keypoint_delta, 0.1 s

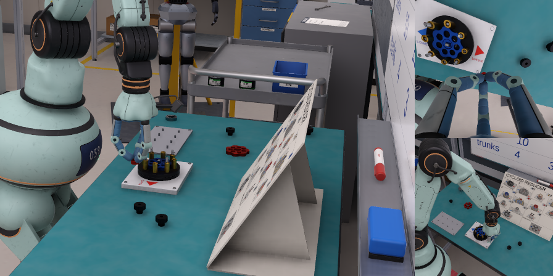R -133 571 1424, 0 100 -1, -39 -1 -92, 5, tips 0 -8 144, 10 5 145, -11 5 145. Base. Camera 656, 2 34 94, 100 -5 0

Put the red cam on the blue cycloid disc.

R527485540491501500511501506t500506497i489495494m511495494 B500500500
